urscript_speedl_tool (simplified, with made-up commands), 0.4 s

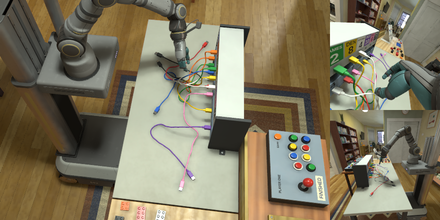R 94 1069 857, 33 94 -8, -24 0 -97, 16, tips 13 19 104, 13 60 105, 6 36 62. Base. Camera 1262, 0 86 52, 100 0 0

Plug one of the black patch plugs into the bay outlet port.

speedl(in_tool([-0.151, -0.155, 0.016, 0.00, -0.92, 0.25]), a=5)
rq_move(204)
set_thumb([0.000, 0.000, 0.000])
set_index([0.000, 0.000, 0.000])
set_middle([0.000, 0.000, 0.000])
set_base([0.000, 0.000, 0.000])
